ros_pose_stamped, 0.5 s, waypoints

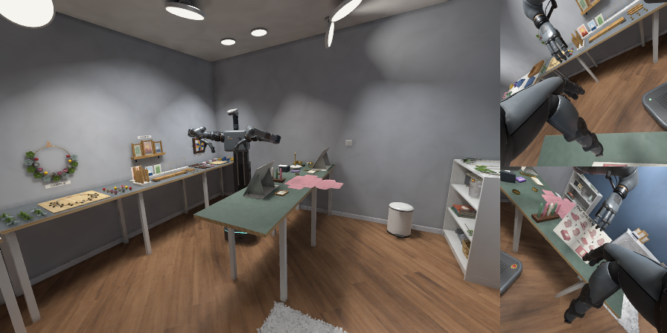R 485 -171 388, 2 1 -100, 9 100 1, 96, tips 17 -13 122, 29 106 123, 6 107 125, -18 107 121. L 482 172 379, 0 1 -100, -9 100 1, 96, tips 17 13 122, 29 -106 123, 6 -107 125, -18 -107 121. Base. Camera 2418 702 649, -95 -22 -20, -22 97 -4
right_pose: {position: {x: 0.4855, y: -0.1707, z: 0.3882}, orientation: {x: 0.045, y: 0.999, z: 0.004, w: 0.008}}
right_gripper: {position: 0.0960}
right_thumb: {thumb_x: 0.0168, thumb_y: -0.0127, thumb_z: 0.1219}
right_index: {index_x: 0.0291, index_y: 0.1060, index_z: 0.1235}
right_middle: {middle_x: 0.0056, middle_y: 0.1070, middle_z: 0.1246}
right_ring: {ring_x: -0.0180, ring_y: 0.1068, ring_z: 0.1211}
left_pose: {position: {x: 0.4817, y: 0.1718, z: 0.3788}, orientation: {x: -0.043, y: 0.999, z: 0.004, w: 0.001}}
left_gripper: {position: 0.0960}
left_thumb: {thumb_x: 0.0169, thumb_y: 0.0127, thumb_z: 0.1220}
left_index: {index_x: 0.0291, index_y: -0.1060, index_z: 0.1235}
left_middle: {middle_x: 0.0056, middle_y: -0.1069, middle_z: 0.1246}
left_ring: {ring_x: -0.0180, ring_y: -0.1070, ring_z: 0.1210}
base: {forward: 0.0000, left: 0.0000, turn_left: 0.000}

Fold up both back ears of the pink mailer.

right_pose: {position: {x: 0.4843, y: -0.1707, z: 0.3887}, orientation: {x: 0.045, y: 0.999, z: 0.004, w: 0.009}}
left_pose: {position: {x: 0.4807, y: 0.1720, z: 0.3792}, orientation: {x: -0.043, y: 0.999, z: 0.003, w: 0.002}}
left_thumb: {thumb_x: 0.0168, thumb_y: 0.0126, thumb_z: 0.1220}
base: {forward: 0.0910, left: 0.0000, turn_left: 0.001}
